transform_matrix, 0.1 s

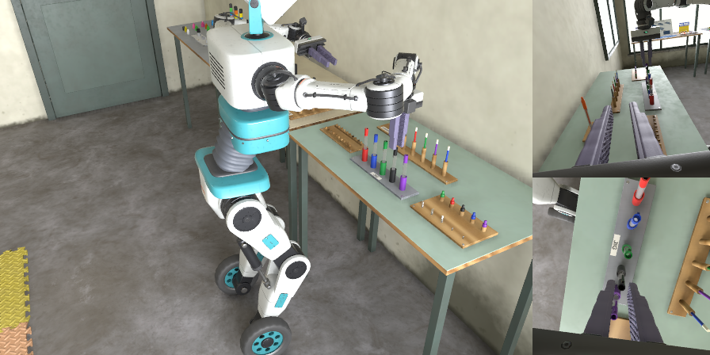R 420 -282 149, 0 0 -100, 99 16 0, 20. L 448 250 243, 20 -95 -24, -98 -21 0, 26. Base. Camera -386 -1405 890, 26 80 -54, 94 -34 -4
right matrix: -0.162 0.987 -0.002 0.420 0.987 0.162 0.000 -0.282 0.001 -0.002 -1.000 0.149; gripper: 0.020
left matrix: 0.049 -0.979 0.200 0.448 -0.237 -0.206 -0.949 0.250 0.970 -0.001 -0.242 0.243; gripper: 0.026
base: 0.000 0.000 0.000

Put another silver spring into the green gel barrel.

right matrix: -0.162 0.987 -0.001 0.420 0.987 0.162 0.001 -0.286 0.001 -0.001 -1.000 0.154
